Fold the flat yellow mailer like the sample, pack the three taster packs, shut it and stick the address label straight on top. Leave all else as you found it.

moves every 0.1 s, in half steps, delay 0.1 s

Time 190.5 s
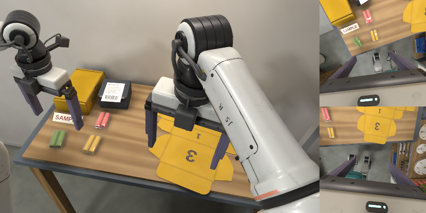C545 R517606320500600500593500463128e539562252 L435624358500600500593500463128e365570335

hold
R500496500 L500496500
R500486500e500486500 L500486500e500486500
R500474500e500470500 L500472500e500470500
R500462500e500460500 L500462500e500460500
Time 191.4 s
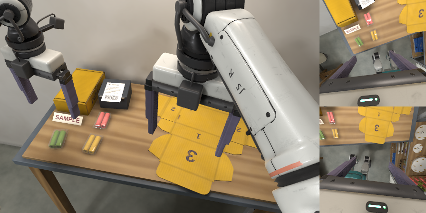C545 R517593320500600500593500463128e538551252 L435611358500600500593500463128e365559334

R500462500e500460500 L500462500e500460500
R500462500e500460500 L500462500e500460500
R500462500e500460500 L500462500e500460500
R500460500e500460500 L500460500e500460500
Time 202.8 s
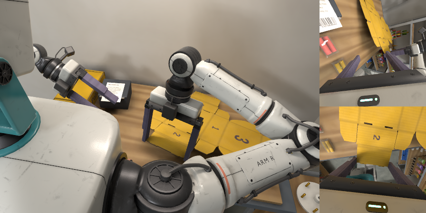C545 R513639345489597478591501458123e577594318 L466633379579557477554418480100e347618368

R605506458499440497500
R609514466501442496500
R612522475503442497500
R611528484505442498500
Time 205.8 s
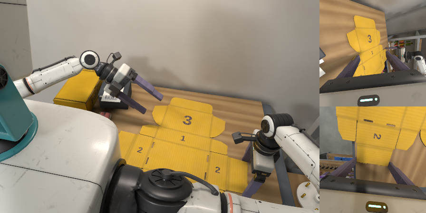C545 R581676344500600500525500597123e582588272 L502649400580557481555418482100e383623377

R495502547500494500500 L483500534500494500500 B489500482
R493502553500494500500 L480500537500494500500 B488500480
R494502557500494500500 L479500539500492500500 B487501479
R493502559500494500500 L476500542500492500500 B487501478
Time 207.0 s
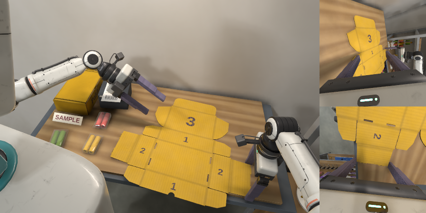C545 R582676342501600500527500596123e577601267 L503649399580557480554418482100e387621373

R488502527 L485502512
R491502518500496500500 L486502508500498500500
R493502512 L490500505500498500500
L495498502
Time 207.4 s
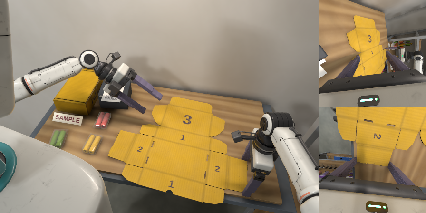C545 R580676345500600500524500597123e576602271 L500649401580557482555418483100e384621373

R499502502 L499500502
hold
hold
R500494500505500498500 L502500507500502500500
R500488500511500498500 L502502511
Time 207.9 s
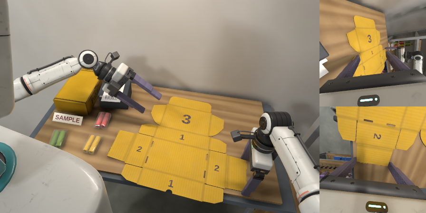C545 R580676346500600500524500597123e576602271 L500649401580557482555418483100e383621373

R501486498518500498500 L500500504500502500500
R501486498522500498500
R501486498523500496500
R499488497521500495500
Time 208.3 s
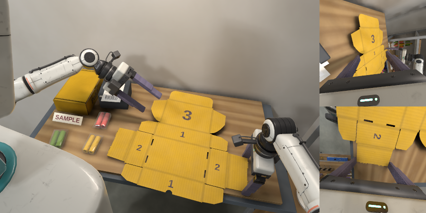C545 R580674346503599512524487596123e577601263 L500649402580557481554418483100e385621373

R499490497518500498500
R501492498515500499500 L504504501
R500494500 L525518496
L547534490
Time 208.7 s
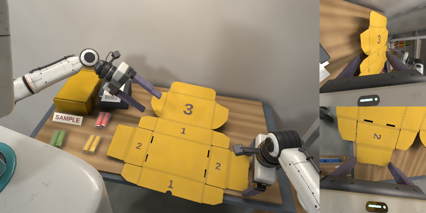C545 R580671345505596526524473593123e577598253 L500649403580557481554418483100e385621373

L557542485
L557542485
L557540485
R500502500500500500500 L552536487
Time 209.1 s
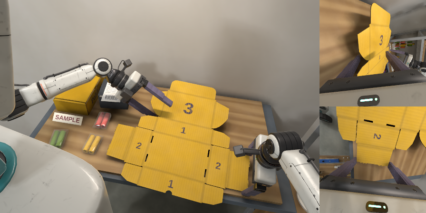C545 R580671345505596527523473593123e577598252 L512658400580557481554418482100e396624371

R502506501491500501500 L531512492
R501510503484500503506 L510488497
R499506504489500502500 L499486502
hold
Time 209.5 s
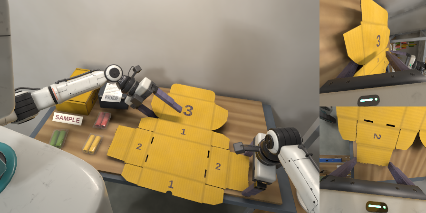C545 R580672345504598520524479595123e577599257 L519661398580557481554418482100e402624370

hold
R498492499
R489460502502506501500
R472430507504514506500
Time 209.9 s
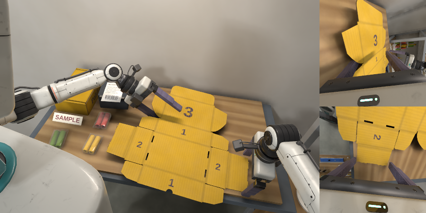C545 R580672346503598519524481595128e577599258 L519660398580557481554418482100e402624370

R442442513512532513500
R418468519518550520460
R407490521519558524460
R404498522521558525460
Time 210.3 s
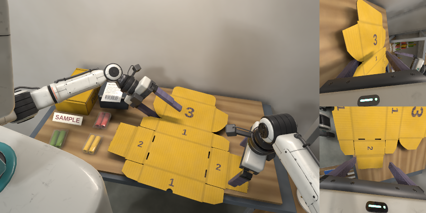C545 R568660348500596527547476585128e577597256 L519660398580557481554418483100e402624370

R402500523523558525500
R402502523523558525500e499506508
R405512526521560525460e499518525
R412522531521560525460e494540540
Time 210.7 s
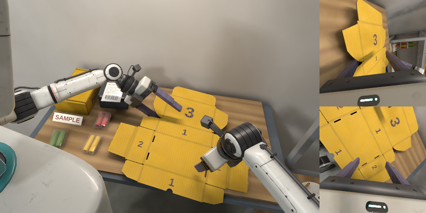C545 R546660353499590543583477551091e577599255 L519660398580557481554418483100e402624370

R418538536521558525460e487558551
R430548538523558525460
R453548529521556525460
R477544515518548521466
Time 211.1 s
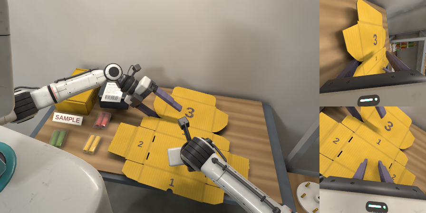C545 R528668360505583556599490506034e574611266 L519660398580557481554418483100e402624370

R493536506511528511500
R500534500
R500530500
hold
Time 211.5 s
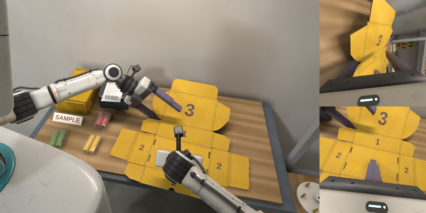C545 R525674362512578562598499482000e571619268 L519661398580557481555418482101e402624370

hold
L513498494516512502500
L520498486533522502500
L513494477536528501500
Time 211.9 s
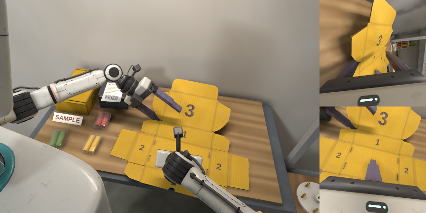C545 R525674363512577562598499482000e571620268 L519661398579559482554419476101e403623370

L505490470535530498500e495486509
L499488468535530498500e488488508
L497488467535530498500
L497490469534530500500
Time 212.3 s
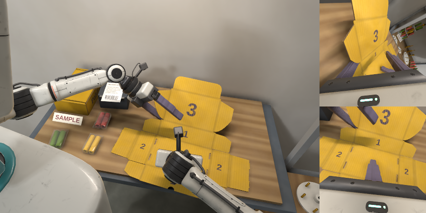C545 R525674363512577562598499482000e571620268 L520659393575564483546431445101e402621371

L496492471532528499500
L493494472530528499500
L493496472530530499500
L492498471530530500500
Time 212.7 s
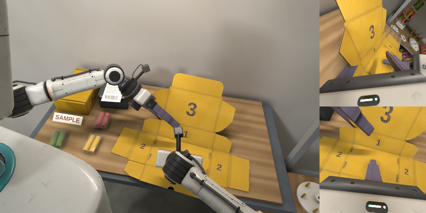C545 R525674363512577563598499482000e571620268 L518658387572568485532448421101e399620372

L492498471529530502500
L491500473527530502500
L487502472528530500500
L479506464535536498500
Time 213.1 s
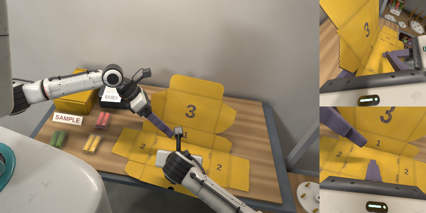C545 R525674363512577563598499482000e571620268 L515658381568572485514467406101e397619373

L475508459540542496500
L473510458538544495500e471496504
L473512458532538495500e471496504
L481512459518524496500
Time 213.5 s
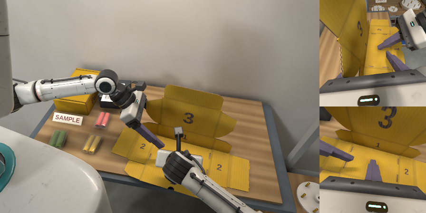C545 R525674363512577563598499482000e571620268 L510659373566574487485495401101e392618374

L487512461
L491516462
L491518467
L493520472
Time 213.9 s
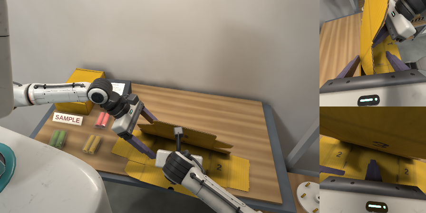C545 R525674363512577563598499482000e571620268 L507662365566574487475505403101e388619374

L494522476
L496518483
L497512490
L502498505
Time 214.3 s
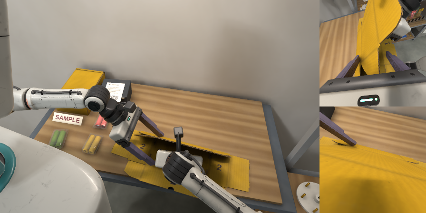C545 R525674363512577563598499482000e571620268 L506664362567574488475506403102e386621373

L508486524
L512482541492498504500
L517484551490492503500
L523490553479476505500
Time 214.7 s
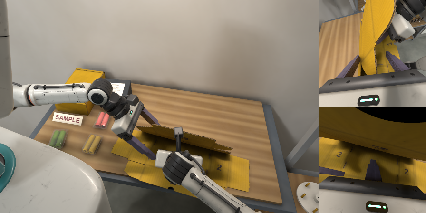C545 R525674363512577563598499482000e571620268 L507661367566574486475503403100e389619374

R498524495494494504500 L522496549469466508485
R496524494494476504500 L485520539490484509500
R493524495493454502500 L441548533519512507500
R494524493491446501500 L422562533531524507500e438502500
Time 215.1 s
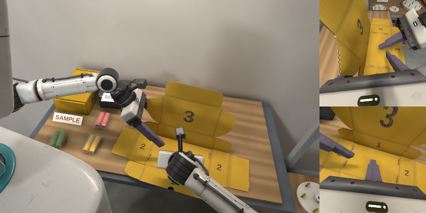C545 R525674363507577564600500490000e572618266 L509661377564576486491490401100e392618374

R494526493493444502500 L426558528530526507473e442496500
R495526492494444500500 L448526508518516504500e458496499
R495526492494444500500 L473498486506504502490
R497526490494446500500 L493484474
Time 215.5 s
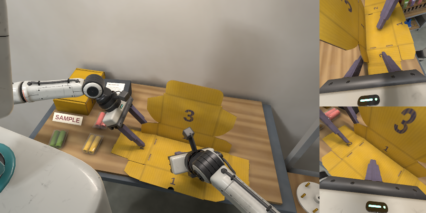C545 R524674363480577560595499532000e575608259 L494671381559580492475509404071e380618374

R499526491494446498500 L506482468
R499526491494446498500 L520484465
R501526492494446498500 L531488462
R501526492497444497500 L539492470
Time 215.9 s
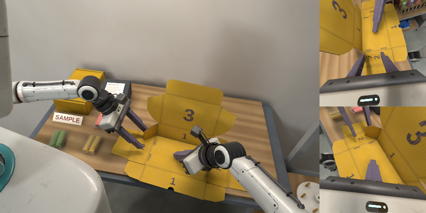C545 R523674362458578546573500568000e576606262 L494667375559580493475509403061e380618374

R501524492497444497500 L546498481
R501524492497446497500 L548504492
R501524492499450497500e487508557 L544506502
R503524493499468497500e490504537 L528504504
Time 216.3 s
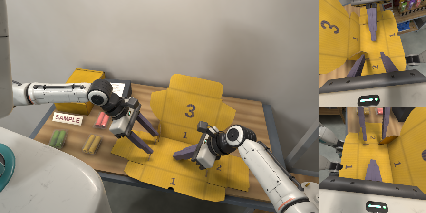C545 R522674362442578525539500592000e574609272 L504666370559581492475509403061e389618374

hold
hold
hold
hold
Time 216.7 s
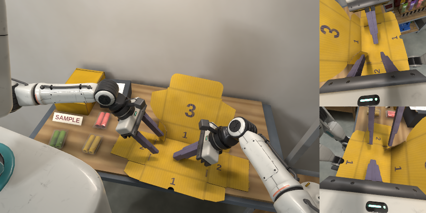C545 R522674361439578517526499597000e573609277 L507667370559581492475509404061e393618374

hold
L503504503
hold
hold
hold
